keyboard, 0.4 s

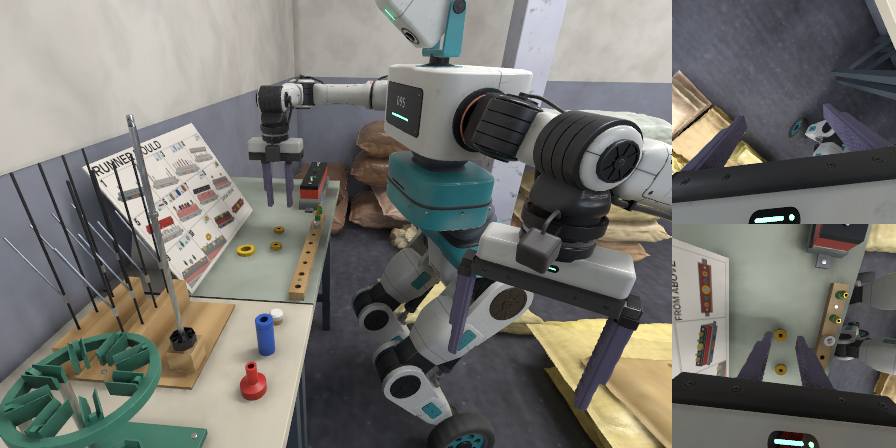R -145 361 865, 1 100 1, 100 -1 -9, 40. L 216 334 301, 0 100 0, -83 0 55, 128. Base. Camera 450, 0 44 90, 100 -1 0

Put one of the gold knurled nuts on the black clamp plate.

R> a3 f43 s12
